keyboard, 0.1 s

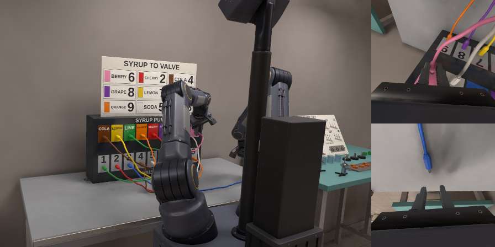R 355 414 1483, 41 85 33, -62 0 78, 29. L 76 263 1533, 1 79 61, -79 38 -48, 14. Base. Camera 475, 1 14 99, 100 -5 0

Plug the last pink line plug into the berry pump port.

L> a1 w1 x14
